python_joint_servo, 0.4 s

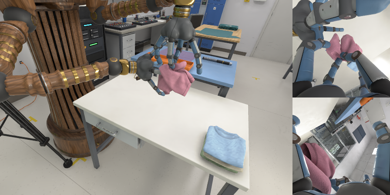R joints 42 73 -97 115 -5 -24 68, 763 103 930, 64 77 -7, -9 17 98, 195, tips 0 -141 158, 125 0 171, 0 140 161, -110 -1 179. L joints 13 104 -87 62 101 -99 -36, 812 17 993, 0 0 -100, -7 100 0, 0, tips 0 8 177, 60 0 179, -5 -12 178, -115 0 177. Torso joints 113. Base. Camera 1063 -553 1231, -45 69 -57, 81 58 6
right.servo_j([0.736, 1.282, -1.687, 2.010, -0.090, -0.423, 1.182])
right.gripper.move(0.195)
right.move_thumb(0.000, -0.141, 0.158)
right.move_index(0.125, 0.000, 0.171)
right.move_middle(0.000, 0.140, 0.161)
right.move_ring(-0.110, -0.001, 0.179)
left.servo_j([0.233, 1.821, -1.514, 1.075, 1.761, -1.732, -0.634])
left.gripper.move(0.000)
left.move_thumb(0.000, 0.008, 0.177)
left.move_index(0.060, 0.000, 0.179)
left.move_middle(-0.005, -0.012, 0.178)
left.move_ring(-0.115, 0.000, 0.177)
torso.move(0.113)
base.move(0.000, 0.000, 0.000)

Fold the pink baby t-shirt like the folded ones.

right.servo_j([0.736, 1.283, -1.687, 2.010, -0.090, -0.424, 1.181])
right.move_thumb(0.000, -0.142, 0.158)
right.move_middle(0.000, 0.140, 0.160)
right.move_ring(-0.110, 0.000, 0.179)
left.gripper.move(0.012)
left.move_thumb(0.000, 0.016, 0.177)
left.move_middle(0.000, -0.018, 0.179)
left.move_ring(-0.116, 0.000, 0.177)
